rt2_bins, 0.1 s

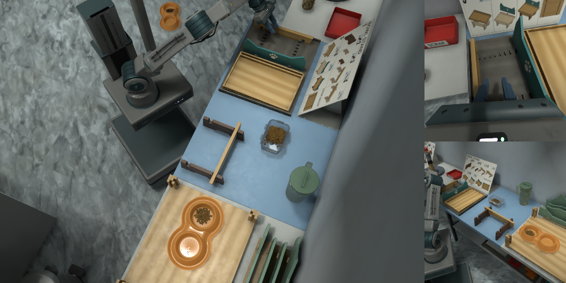R 199 680 103, 58 26 -77, 42 -91 2, 28. Base. Camera 1022 -195 1502, -34 20 -92, 57 82 -4

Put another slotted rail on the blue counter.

0 122 137 128 128 128 132 189 128 128 128
